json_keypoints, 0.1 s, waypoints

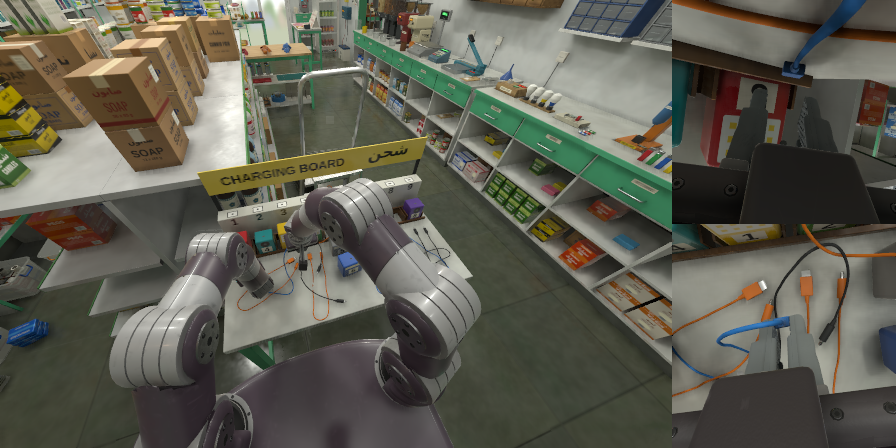R 497 -38 135, 38 2 -92, 5 -100 0, 11. L 557 192 42, 78 39 -49, -44 90 0, 29. Base. Camera 18 -22 776, 64 -19 -74, -29 -96 0
{"right": {"points": [451.3, -40.3, 246.3, 496.2, -22.1, 135.4, 497.9, -53.6, 135.4]}, "left": {"points": [463.5, 145.9, 100.6, 546.5, 213.9, 41.5, 568.1, 170.4, 41.7]}, "base": [0.0, 0.0, 0.000]}

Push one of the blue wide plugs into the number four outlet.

{"right": {"points": [452.2, -39.7, 245.8, 497.3, -27.0, 134.8, 498.5, -47.4, 134.9]}, "left": {"points": [464.6, 147.0, 87.3, 547.0, 215.8, 28.5, 568.9, 172.4, 28.5]}, "base": [-0.1, 1.1, 0.000]}
